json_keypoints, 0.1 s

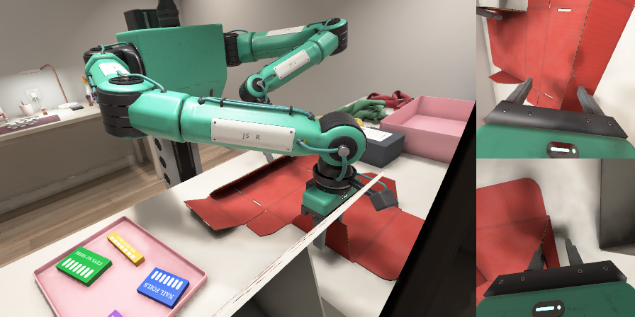R 766 -122 811, 0 -1 -100, -4 -100 1, 40. L 522 31 848, 50 -2 -87, -87 3 -50, 93. Base. Camera 940 -463 1184, -69 55 -46, 66 75 -9
{"right": {"points": [766.8, -120.2, 931.2, 767.7, -91.7, 810.9, 765.2, -151.4, 811.5]}, "left": {"points": [462.4, 33.5, 952.3, 472.8, 32.8, 820.0, 571.1, 29.8, 876.3]}, "base": [0.0, 0.0, 0.000]}

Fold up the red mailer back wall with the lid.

{"right": {"points": [767.4, -120.9, 930.8, 767.8, -107.3, 810.7, 766.5, -137.4, 811.0]}, "left": {"points": [462.3, 33.8, 945.9, 472.7, 33.4, 813.5, 571.4, 30.4, 870.2]}}
